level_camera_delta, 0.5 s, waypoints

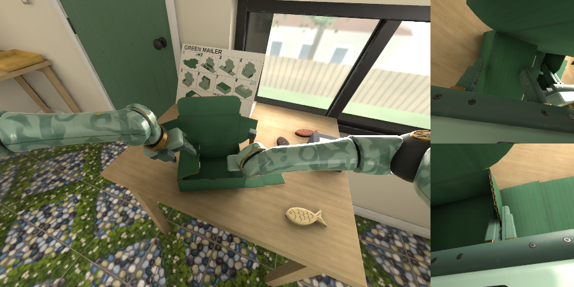R 90 483 371, -4 80 59, 100 -1 7, 2. L -106 412 347, 34 88 32, 92 -38 7, 65. Base. Head 0 46. Camera 505, 0 72 70, 100 0 0

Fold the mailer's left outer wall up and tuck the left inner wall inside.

R500504500499500500498 L504530507515495518490 B500500500 E499501
